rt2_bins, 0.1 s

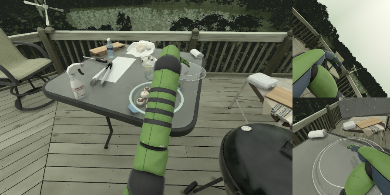R 165 -1087 1032, 42 -52 -74, -86 -48 -16, 118, tips 15 -50 125, 27 163 112, 4 174 119. L 492 81 1318, 24 -97 -2, -96 -24 -12, 118, tips 15 27 141, 23 -110 144, 6 -110 144. Camera 1 -81 1516, 28 -72 -63, -93 -36 0

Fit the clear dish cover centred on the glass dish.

0 126 128 122 128 128 128 0 128 128 128 128 128 128 128 128 128 128 128 128 128 128 128 0 128 128 128 128 128 128 128 128 128
